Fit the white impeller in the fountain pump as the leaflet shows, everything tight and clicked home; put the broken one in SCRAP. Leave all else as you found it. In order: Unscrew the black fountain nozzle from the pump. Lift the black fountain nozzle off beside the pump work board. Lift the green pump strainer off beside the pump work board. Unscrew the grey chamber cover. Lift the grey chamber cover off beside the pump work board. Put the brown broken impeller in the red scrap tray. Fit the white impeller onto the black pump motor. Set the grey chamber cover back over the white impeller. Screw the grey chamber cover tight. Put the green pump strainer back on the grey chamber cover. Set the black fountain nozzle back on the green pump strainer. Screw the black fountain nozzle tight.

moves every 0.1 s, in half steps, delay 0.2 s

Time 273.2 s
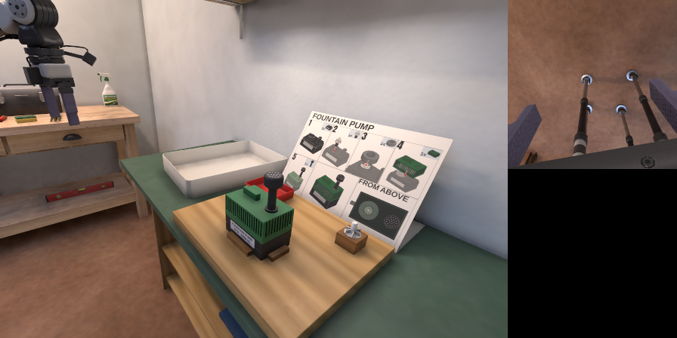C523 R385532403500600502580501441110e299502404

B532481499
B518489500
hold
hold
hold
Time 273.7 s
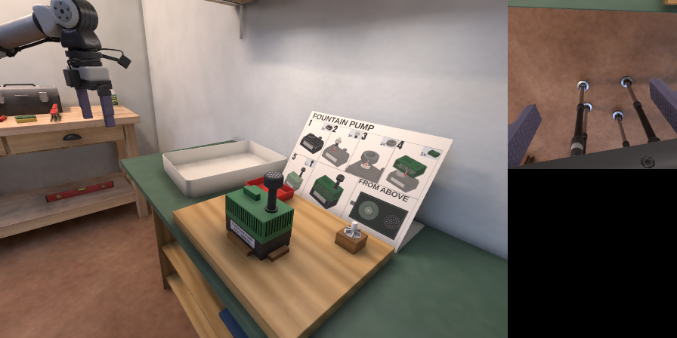C523 R404532405500600502580501441110e318502406

hold
hold
hold
R528500489
R561502476
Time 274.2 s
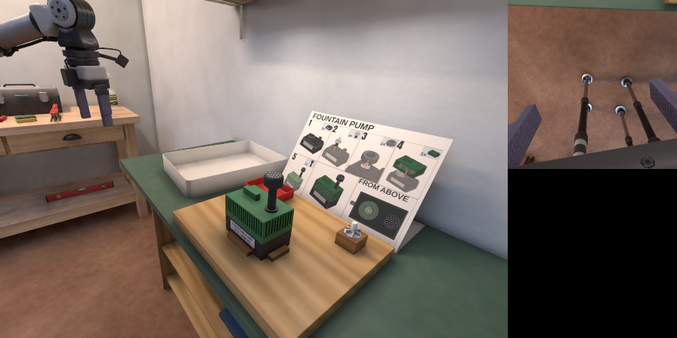C523 R403532404500600502580501441110e317502405

R597502462e593470541
R616502456500502500500e621480553
R624502453500510500500e633480547
R621502452500522500500e631478533
R610502456500546500500
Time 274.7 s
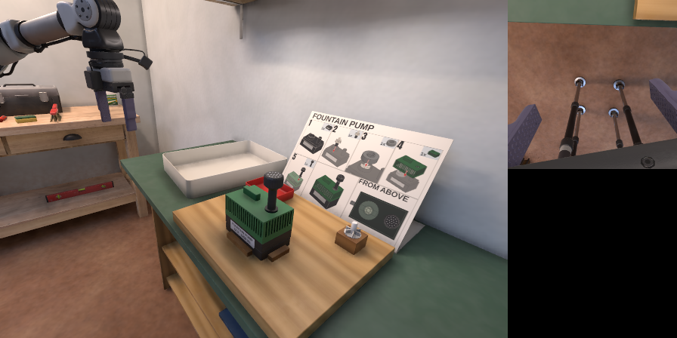C523 R423532397500600502580501440110e334497413

R598502459500568500500
R588504467500586500500
R580504469498594501500
R573502472498596501500e588520505
R568502471500598500500
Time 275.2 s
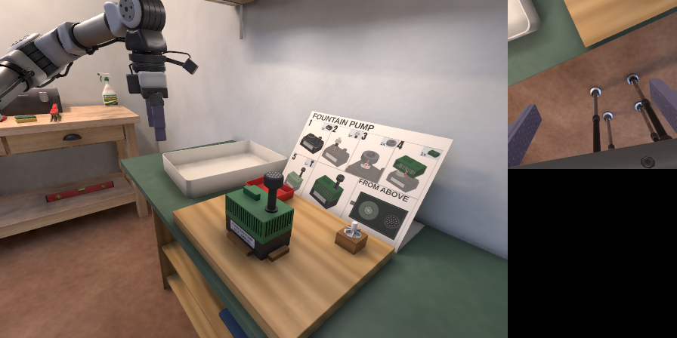C523 R449533386499600502538502408110e366496419

R567502472500600500500
R565502474498602501500
R564502477498602501500e574518488
R561502476500602500500e566506483
R561502474500604500500e558492477
